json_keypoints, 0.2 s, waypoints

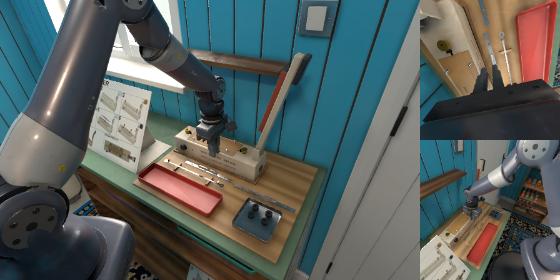R 448 -291 104, 0 0 -100, -84 55 0, 13. Base. Camera -168 -311 600, 81 4 -59, 1 -100 -6
{"arm": {"points": [447.8, -290.3, 224.4, 461.5, -299.7, 104.4, 434.0, -281.6, 104.4]}, "base": [0.0, 0.0, 0.000]}

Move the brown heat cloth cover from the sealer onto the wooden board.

{"arm": {"points": [490.7, -288.8, 233.5, 504.8, -297.9, 113.5, 477.3, -279.8, 113.4]}}
